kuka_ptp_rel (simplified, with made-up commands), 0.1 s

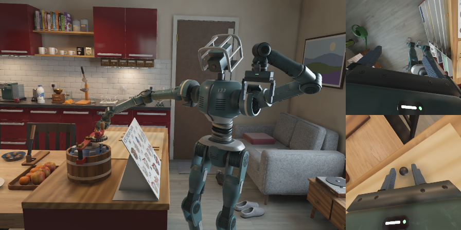R joints 53 79 -86 40 -92 38 43, 331 -841 31, 17 -51 -84, -95 -30 -1, 42. L joints 155 67 -117 108 -56 115 -137, 323 339 424, 0 0 -100, 0 -100 0, 110. Torso joints 480. Base. Camera 1427 739 564, -77 -61 -20, -62 78 3

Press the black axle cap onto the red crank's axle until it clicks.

R: PTP_REL {A1 -0.39, A2 -0.37, A3 0.08, A4 -0.73, A5 0.65, A6 -0.28, A7 -0.60}
